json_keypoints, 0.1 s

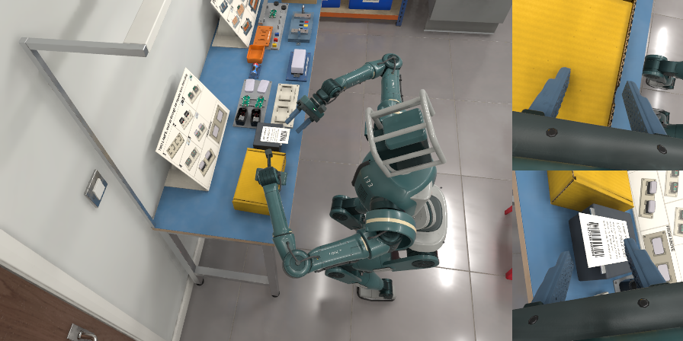R 417 -231 110, 64 57 -52, 62 1 79, 60. L 462 3 87, 3 -52 -85, -100 3 -5, 62. Base. Camera 268 813 1480, 16 -50 -85, -98 -18 -8
{"right": {"points": [340.3, -299.9, 172.0, 392.5, -232.0, 79.0, 441.8, -230.9, 141.5]}, "left": {"points": [458.4, 65.8, 188.9, 420.8, 4.1, 84.7, 502.6, 1.9, 88.7]}, "base": [0.0, 0.0, 0.000]}

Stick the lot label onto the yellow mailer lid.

{"right": {"points": [340.4, -299.9, 171.9, 392.5, -232.0, 78.9, 441.9, -231.0, 141.4]}, "left": {"points": [460.2, 65.4, 185.3, 421.1, 4.1, 81.5, 502.7, 1.7, 84.2]}, "base": [0.1, 0.0, 0.000]}
